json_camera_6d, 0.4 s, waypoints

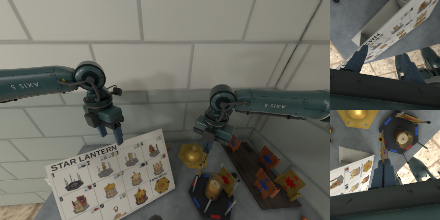R 154 144 422, 0 85 53, 81 31 -50, 1. L -183 92 391, -1 85 53, 89 25 -39, 68. Base. Camera 618, 0 -85 -53
{"right": {"position": [0.154, 0.144, 0.422], "rotation": [0.593, -0.425, 0.684, 0.805, 0.315, -0.502], "gripper": 0.001}, "left": {"position": [-0.183, 0.092, 0.391], "rotation": [0.463, -0.467, 0.753, 0.886, 0.251, -0.389], "gripper": 0.068}, "base": [0.000, 0.000, 0.000]}

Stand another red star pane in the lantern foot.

{"right": {"position": [0.154, 0.152, 0.427], "rotation": [0.592, -0.425, 0.685, 0.806, 0.314, -0.502], "gripper": 0.000}, "left": {"position": [-0.183, 0.092, 0.391], "rotation": [0.463, -0.467, 0.753, 0.886, 0.251, -0.390], "gripper": 0.068}, "base": [0.000, 0.000, 0.000]}
